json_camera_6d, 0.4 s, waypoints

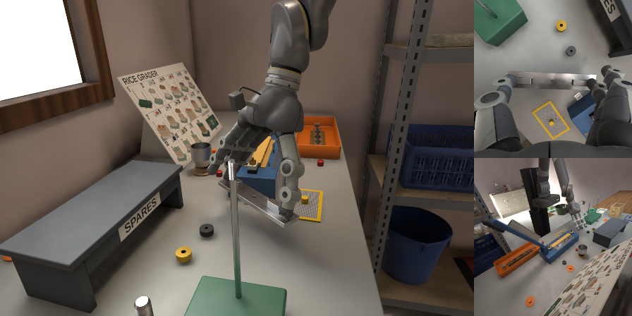R 33 48 530, -24 95 18, -59 -30 75, 138, tips 0 -83 177, 30 97 175, 0 78 180, -30 103 173. Base. Camera 356, -4 -92 -39
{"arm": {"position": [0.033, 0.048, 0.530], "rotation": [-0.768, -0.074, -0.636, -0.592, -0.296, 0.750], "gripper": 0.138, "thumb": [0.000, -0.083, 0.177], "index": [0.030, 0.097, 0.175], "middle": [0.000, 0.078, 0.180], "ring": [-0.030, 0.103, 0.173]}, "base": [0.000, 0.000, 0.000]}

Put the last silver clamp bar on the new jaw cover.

{"arm": {"position": [0.048, -0.024, 0.570], "rotation": [-0.895, -0.155, -0.418, -0.344, -0.355, 0.869], "gripper": 0.123, "thumb": [0.000, -0.070, 0.180], "index": [0.030, 0.094, 0.177], "middle": [0.000, 0.058, 0.183], "ring": [-0.030, 0.095, 0.176]}, "base": [0.000, 0.000, 0.000]}
